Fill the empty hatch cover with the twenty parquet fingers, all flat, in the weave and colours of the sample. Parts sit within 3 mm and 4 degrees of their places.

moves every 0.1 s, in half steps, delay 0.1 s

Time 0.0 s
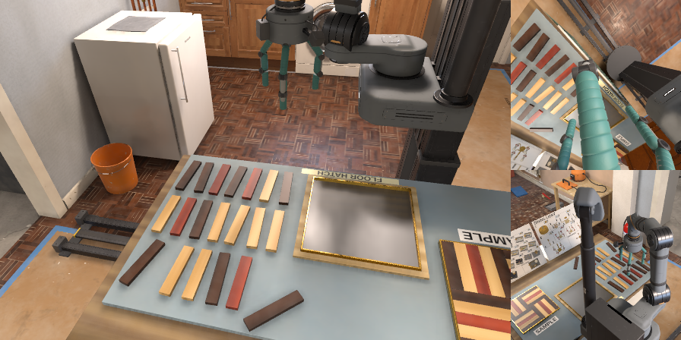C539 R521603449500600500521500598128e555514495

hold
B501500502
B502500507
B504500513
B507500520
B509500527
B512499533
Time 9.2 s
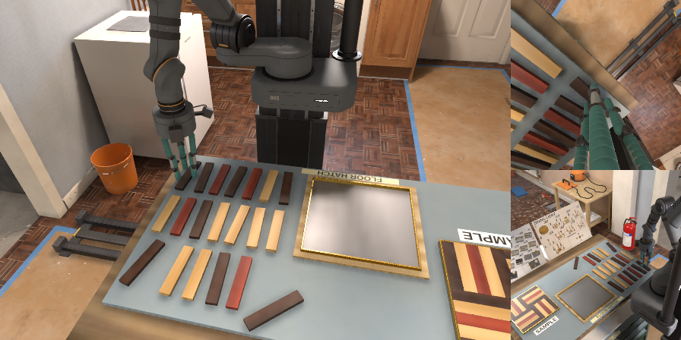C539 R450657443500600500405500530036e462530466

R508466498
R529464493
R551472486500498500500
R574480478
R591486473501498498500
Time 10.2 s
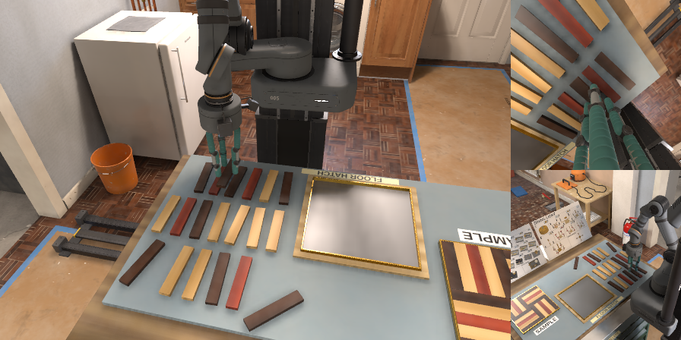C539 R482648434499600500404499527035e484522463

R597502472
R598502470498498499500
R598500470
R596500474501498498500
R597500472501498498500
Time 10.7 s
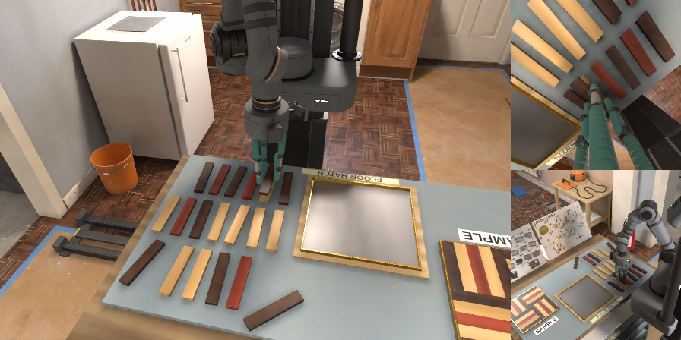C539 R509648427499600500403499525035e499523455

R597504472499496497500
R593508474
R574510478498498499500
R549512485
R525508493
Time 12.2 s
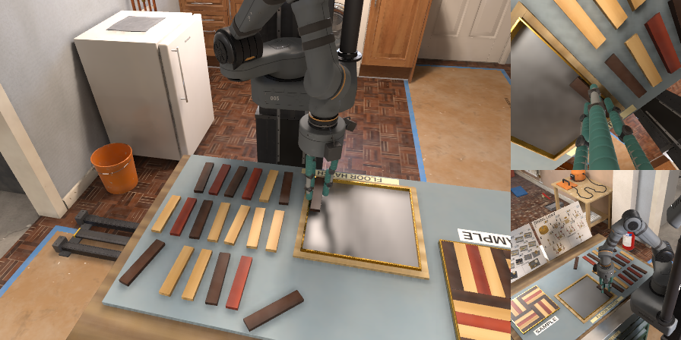C539 R537654419499600500403499522035e518531445

R495500507
hold
hold
R498500503
R499502502502500501511
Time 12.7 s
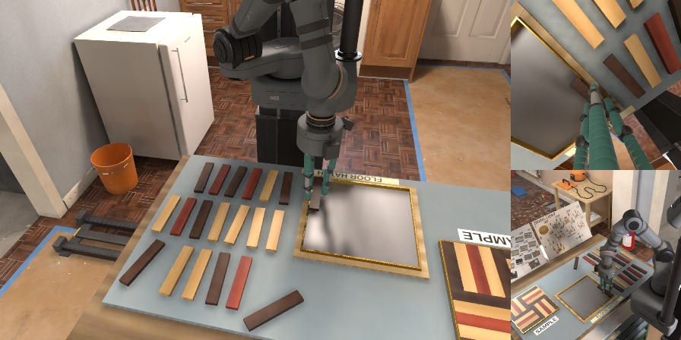C539 R537655420500600499403500522035e517531445

hold
hold
R500500500
R500496500
R498484499
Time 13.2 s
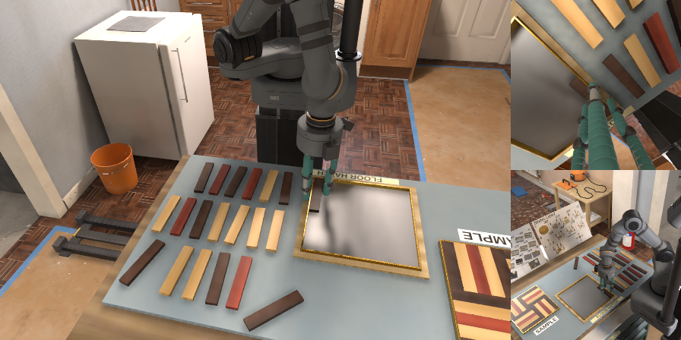C539 R537655420500600500403500522047e518531445

R491472499
R469472496
R444480493
R417486489
R401490488
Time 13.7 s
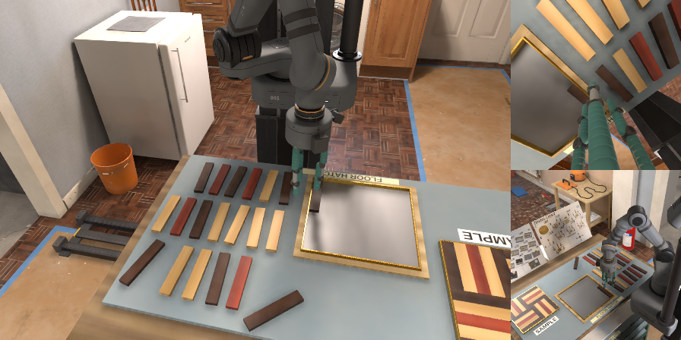C539 R528649419500600500403500522047e511527448

R394496488
R395500486500502500500
R395500486
R395500486
R395500486
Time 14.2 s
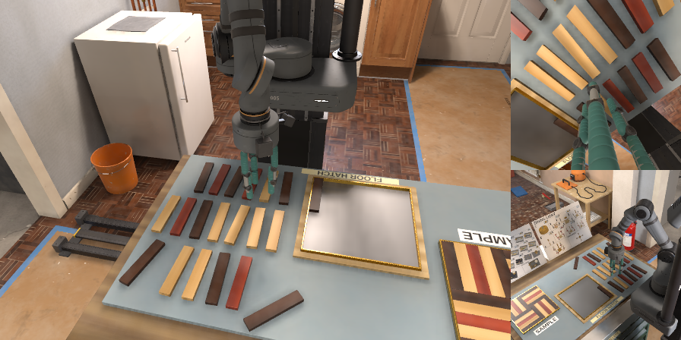C539 R499648415501600500403501523047e494526449

R395500486
R395500486
R395500486
R395500486
R395500486
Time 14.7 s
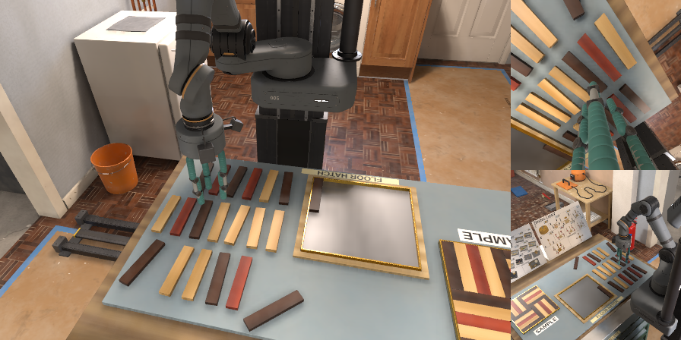C539 R470648411501600500403501523047e478529449

R395502486501502503500e445526499
R400506487
R419508491
R445510491
R475506495
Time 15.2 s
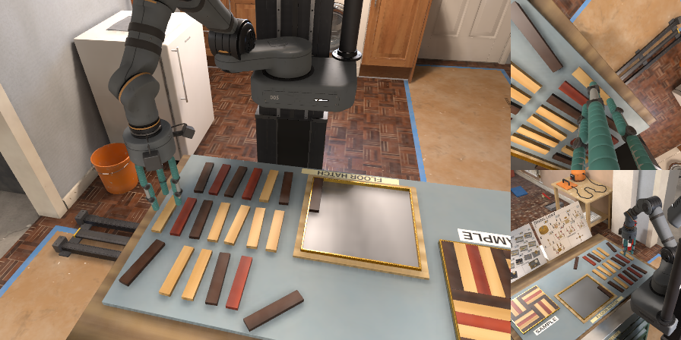C539 R444649407501600501403500524047e463535447

R494502498
hold
hold
R501516496
R502532494
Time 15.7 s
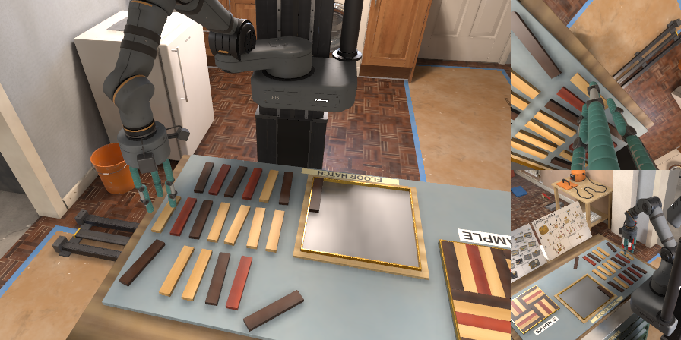C539 R442650407500600500403500524047e461537447

R501532496
R498524499
R500514500
hold
hold
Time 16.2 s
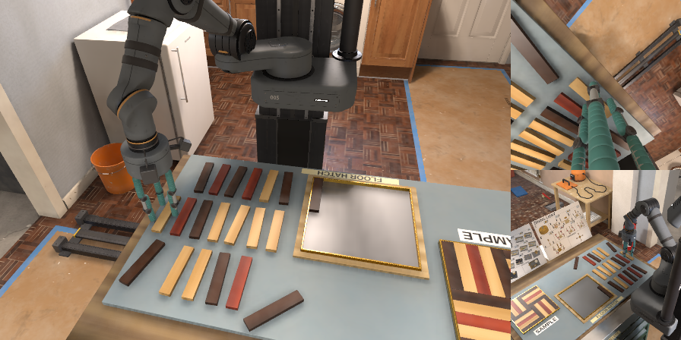C539 R442657406500600500403500524047e460541443

R500500500498500499479
hold
R499500502500500500500
hold
hold
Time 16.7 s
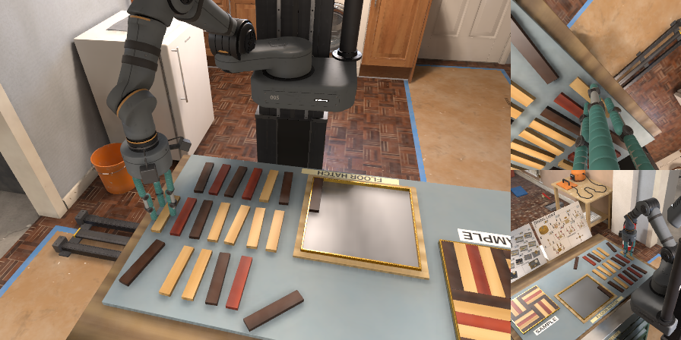C539 R442657406500600500403500524037e460541444

hold
hold
hold
R503484499
R509466501
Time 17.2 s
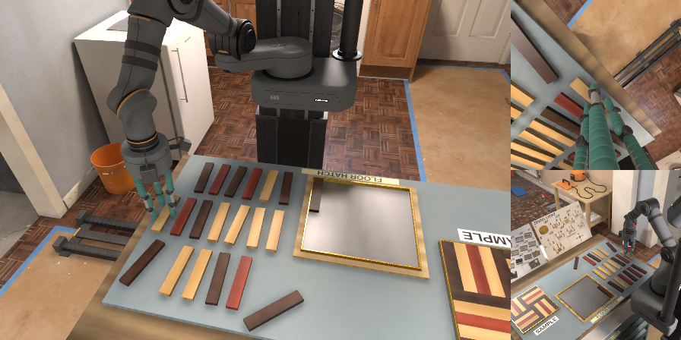C539 R442656406500600500403500524035e460541444

R529464503
R554470506
R578478507
R594486509
R600494510
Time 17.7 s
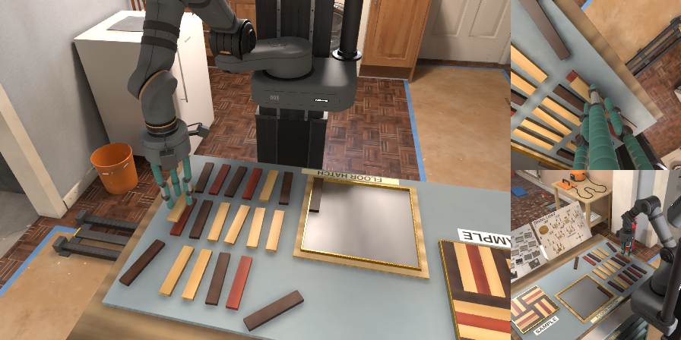C539 R453648407499600500403500524035e467533447

R602498510
R601500509e553490505
R600500510
R599500512
R600500510501498498500
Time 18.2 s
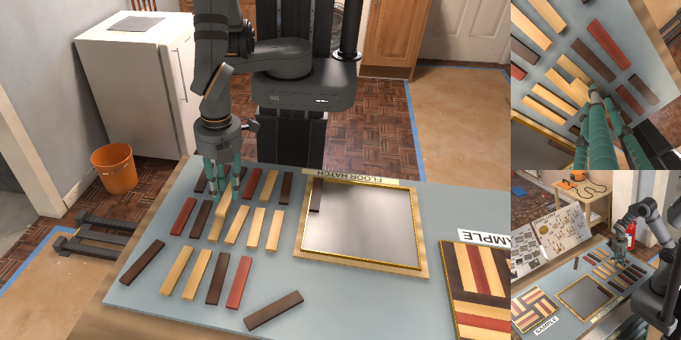C539 R484648411499600500403499524035e483528448

R599500508
R601500509
R600500510
R600500510
R601500509
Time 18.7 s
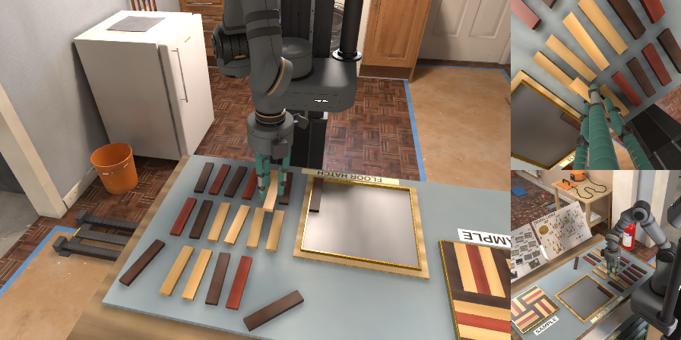C539 R512648414499600500403499523035e499526447

R601502509
R600504510
R597506511
R576510509
R553512505498498499500e533514498
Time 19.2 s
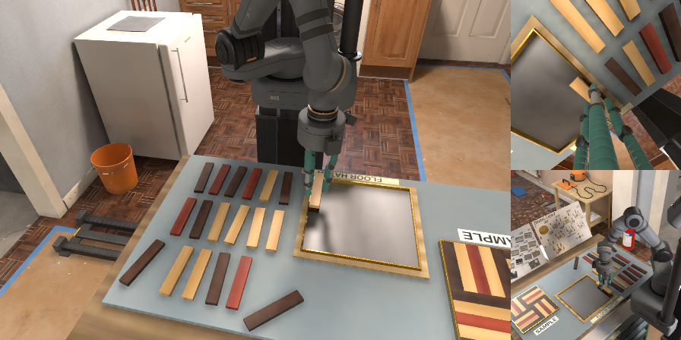C539 R539649417499600500403499523035e516527445

R524508500e513510502
hold
hold
hold
R502512501
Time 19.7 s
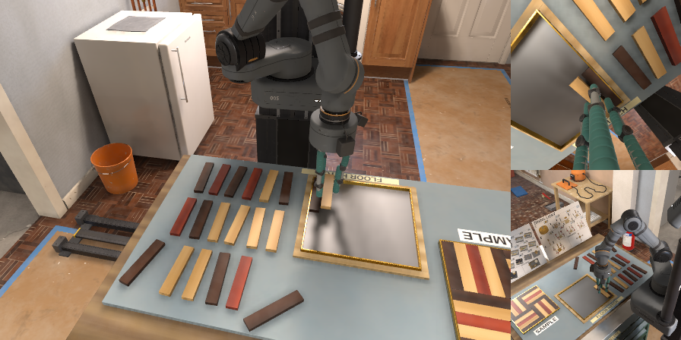C539 R543650417500600500403500522035e520529445

R501522503
R499520502
R499512502
R494506508
R492502512
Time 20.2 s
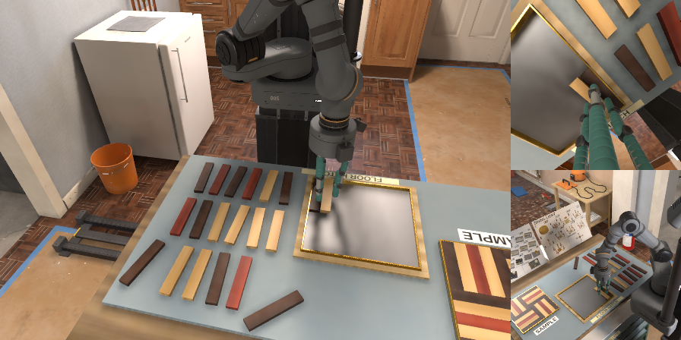C539 R543654418500600500403500522035e522532443

R495500507
R497500505503500499500
hold
hold
R498500503
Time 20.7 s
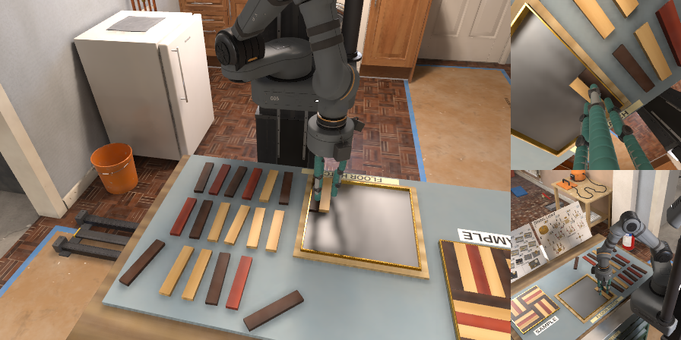C539 R543654418501600499403501523035e521531444

R501502503502500501511
hold
hold
R500500500
R498498499
R497484498
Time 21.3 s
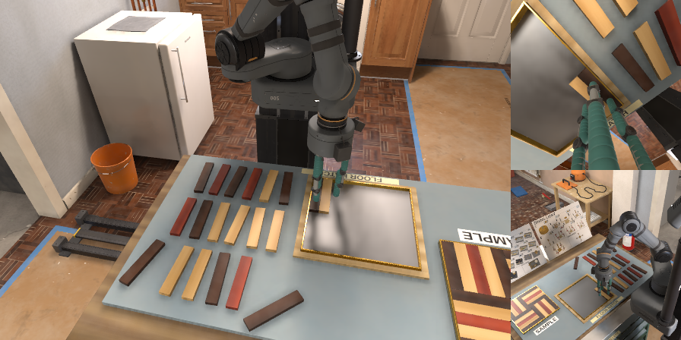C539 R543655419500600500403500523047e521531443

R491472499
R472472495
R447480493
R423486488
R406490484
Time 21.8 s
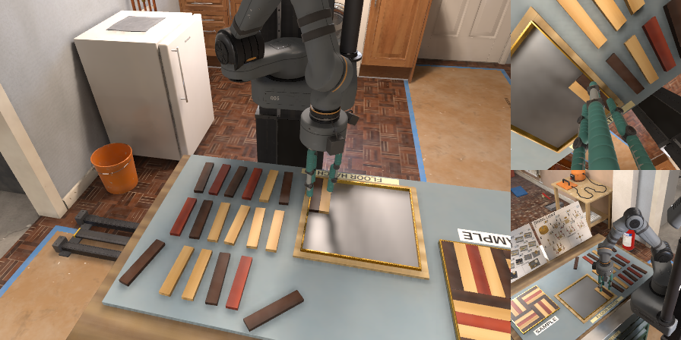C539 R536649418500600500403500522047e515528446

R401496485
R401498485
R401500485
R401500485
R399500484501498503500
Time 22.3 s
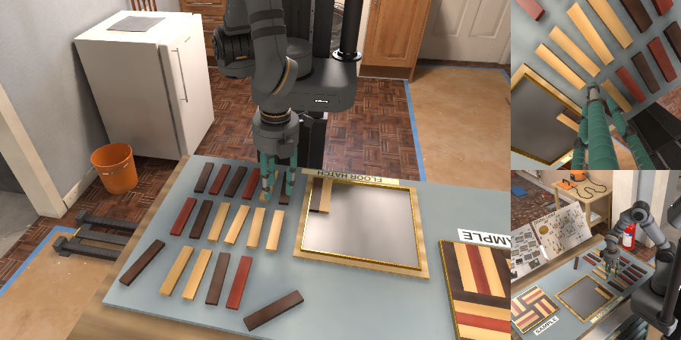C539 R510648413501600500403501522047e499526447

R400500482
R402500484
R402500484
R399500484
R399502484
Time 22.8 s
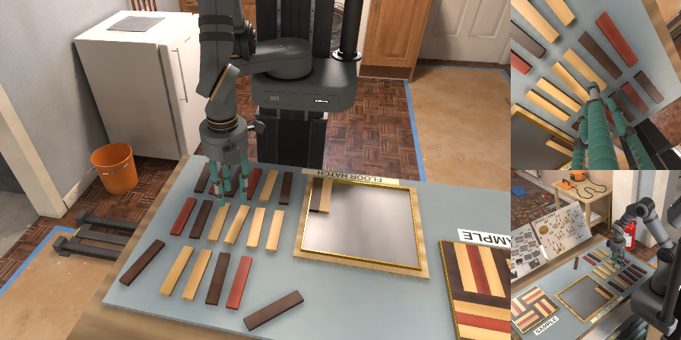C539 R482648408500600501402500521047e483528446

R401504485e446524501
R405506486
R425508489
R448510491499498502500
R476506493
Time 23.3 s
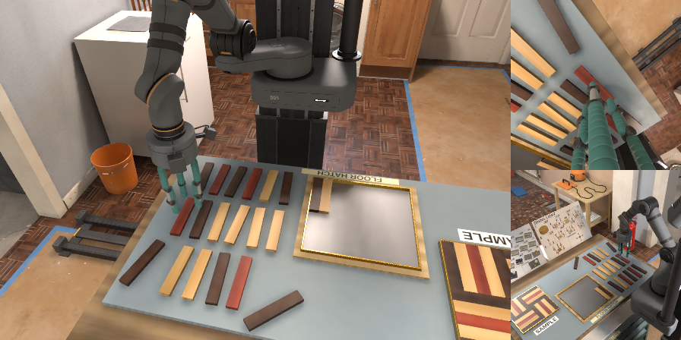C539 R456649405500600501402500522047e469534445

hold
hold
hold
R500516500
R502532501
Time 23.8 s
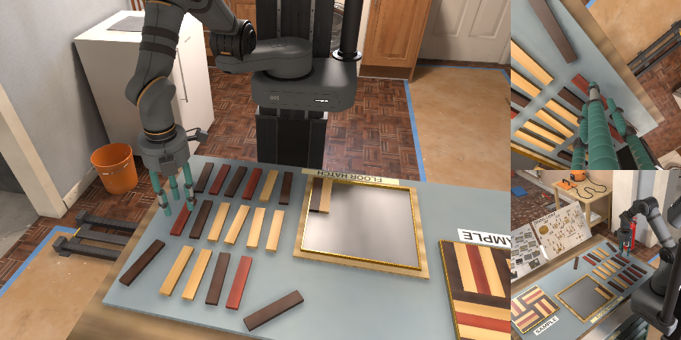C539 R453650404500600500402500521047e467535444

R502534501
R500524500
R500512500
R500504500
hold
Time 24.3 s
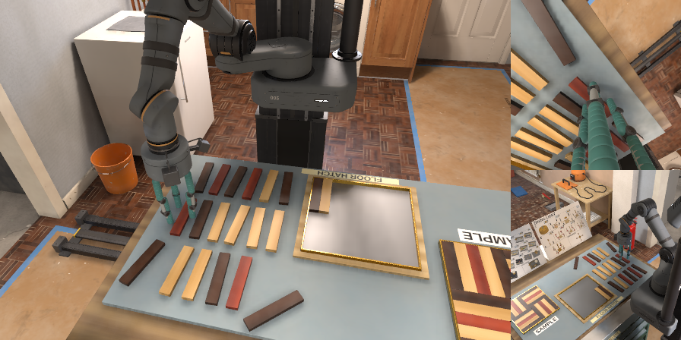C539 R453656404500600500402499521047e466539441

hold
R501500498500500500479
hold
R500500500
hold
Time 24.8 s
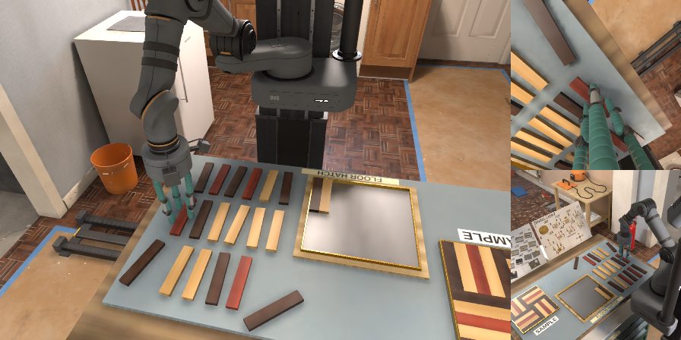C539 R453657404499600500402499521037e466539441

hold
hold
hold
hold
R503482499
